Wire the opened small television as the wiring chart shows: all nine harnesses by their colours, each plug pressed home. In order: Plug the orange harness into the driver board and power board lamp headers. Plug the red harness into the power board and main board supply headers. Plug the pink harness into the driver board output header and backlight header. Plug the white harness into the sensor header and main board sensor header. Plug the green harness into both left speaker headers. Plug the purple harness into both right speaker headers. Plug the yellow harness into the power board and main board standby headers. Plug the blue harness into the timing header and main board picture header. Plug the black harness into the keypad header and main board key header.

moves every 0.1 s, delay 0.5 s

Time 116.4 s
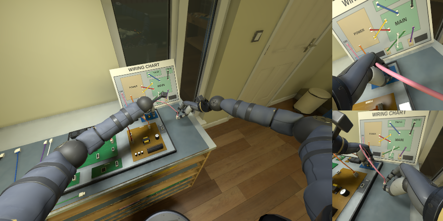C546 R519634371440576476463500593001t515536624i516560626m506545566r490542559l478540554e608576303 L481640383524596516545503411000t513464624i517444625m507455563r490457556l478458551e424599296

L499512498502500502500
L498513499497500500500
Rt499506498
hold
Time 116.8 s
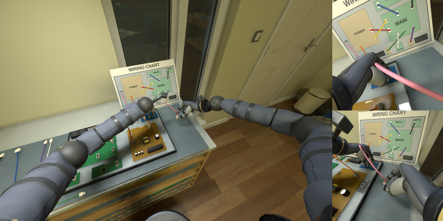C546 R519634371440576476463500593001t515536624i516560626m506545566r490542559l478540554e608576303 L481640383524596517546504411000t513464623i517444625m507455563r490457556l478458551e424599296

hold
hold
hold
hold
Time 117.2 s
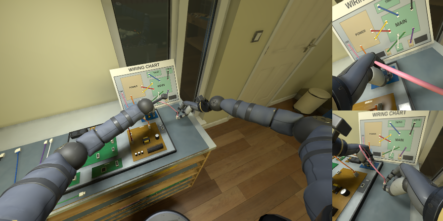C546 R519634371440576476463500593001t515536624i516560626m506545566r490542559l478540554e608576303 L481640383524596517546504411000t513464623i517444625m507455563r490457556l478458551e424599296

L499513499496500500500e501499501
L498514499495500499500
L499515498500500501500
L499515497504499503500
Rt501505499 L498516498499499501500
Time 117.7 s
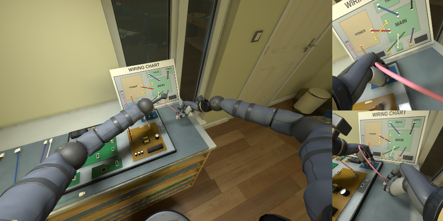C546 R519634371440576476463500593001t514536624i516560626m506545566r490542559l478540554e608576303 L481640383524596517546504411000t513464623i517444625m507455563r490457556l478458551e424599296

L498516499493500499500
L498516499497500501500
L499517498504500503500
L499517498502500502500
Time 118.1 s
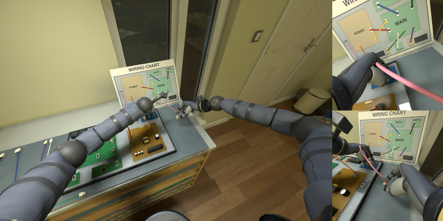C546 R519634371440576476463500593001t514536624i516560626m506545566r490542559l478540554e608576303 L481640383524595517546504411000t513464623i517444625m507455563r490457556l478458551e423599296

L498517499496500500500
hold
hold
hold
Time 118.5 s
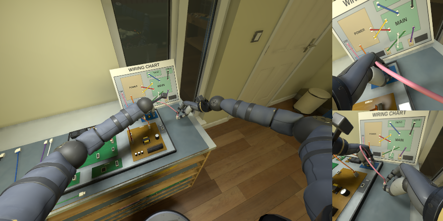C545 R519634371440576476463500593001t514536625i516560626m506545566r490542559l478540554e608576303 L481640383524596517546504411000t513464623i517443625m507455563r490457556l478458551e423600296

hold
hold
L501514498501500502500
Rt502506498 L502515497505500503500
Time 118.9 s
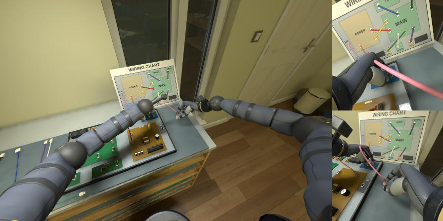C546 R519634371440576476463500593001t514536625i516560626m506545566r490542559l478540554e608576303 L481641383524596517546504411000t514464623i516443625m507455563r490457556l478458551e424599296

L502515496507500503500
L501512496507500503500
L500512498501500501500
L499512499494500499500e501498502
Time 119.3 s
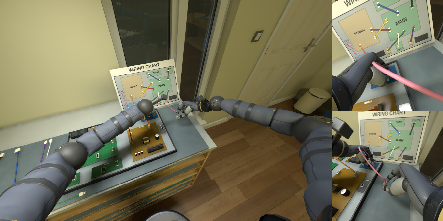C546 R519634371440576476463500593001t514536625i516560626m506545566r490542559l478540554e608576303 L481641383523596518546506411000t514464623i516443625m507455563r490457556l478458551e424600295

L500513499497499500500
L501513498504499502500
L500513497502500501500
L499513498497500500500
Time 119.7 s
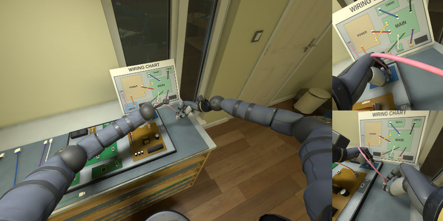C546 R519634371440576476463500593001t516536624i516560626m506545566r490542559l478540554e608576303 L482642383520594527545516412000t514463623i516443626m507455563r490457556l478458551e423602293

L499513499496500499500
hold
hold
hold
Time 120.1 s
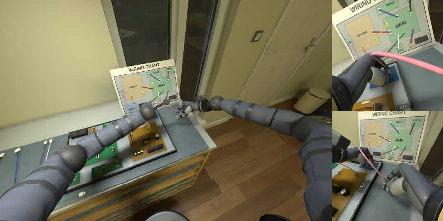C546 R519634371440576476463500593001t516536624i516560626m506545566r490542559l478540554e608576303 L482642383519594529546517413000t513463623i516442626m507455563r490457556l478458551e423602294

hold
Rt500506499 L500507499t505470486i506534482m500500501r500500501
L501501500t503485494i503518492m500500502r500502503l501502502
L501501500t502503500i500499498m500500506r500503506l501502506
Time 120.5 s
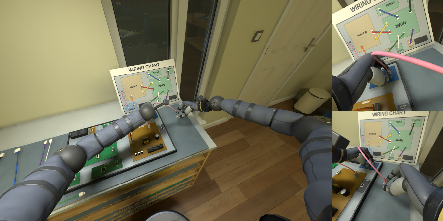C546 R519634371440576476463500593001t516536624i516560626m506545566r490542559l478540554e608576303 L482642383521594526545515412000t514463623i516442626m507455563r490457556l478458551e423602294

L501501500t501509501i498492499m500501506r500502508l501502507
L500499499t502510501i498491500l500501506
L497495498t501508501i498492501m500500502r500499503
L492488497500501500500t500503501i499497501m500500502r500500502l500500503
R499500500500500499500 L488481496500502500500t500499500i500501500
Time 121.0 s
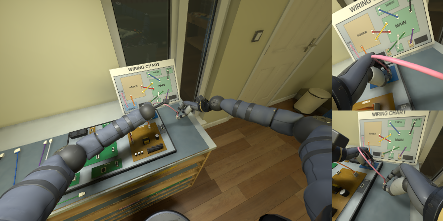C546 R519634370440576476463500593001t515536625i516560626m506545566r490542559l478540554e608576302 L482641382520595525546513412001t514465623i517442625m507455566r490459559l479460554e423601293

R498500499500500498500 L486471495499505500500t500499500m499500502l501500501e478486501
R496500497500501497500 L484463495498509499500t500499500m499500502l500500499e473481501
R495500496499501495500e497484507 L484458497498513499500m500500502e472478501
R493500495499501493500 L484456499497516498500m500500502e473475500
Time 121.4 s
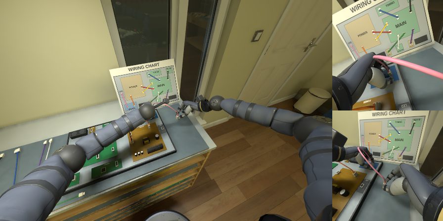C546 R519634370440576476463500593001t515536625i516560626m506545566r490542559l478540554e608576302 L480639381520595525545513412015t515474624i515432626m507456570r490460566l478461560e421601293

R492500495499502492500 L482457499497518498500l500500499
R492500495500502492500 L478462497497518498500m500500501
R492500495500501492500 L473474493497518497500
R492500494499501493500 L469488491497518497500
